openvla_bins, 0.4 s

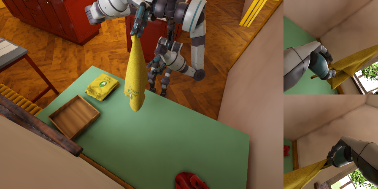R -24 -272 593, -24 96 14, 46 24 -85, 0, tips 23 51 154, 32 68 156, 5 60 154. L 69 -182 956, -75 53 -40, -66 -62 42, 37, tips 21 -29 153, 30 -87 155, 6 -87 154. Base. Camera 974, 2 -58 -82

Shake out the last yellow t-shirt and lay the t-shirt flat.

125 136 125 128 146 152 0 128 128 128 128 128 128 128 128 128 117 128 126 129 118 114 80 128 128 128 128 128 128 128 128 128 128 128 128
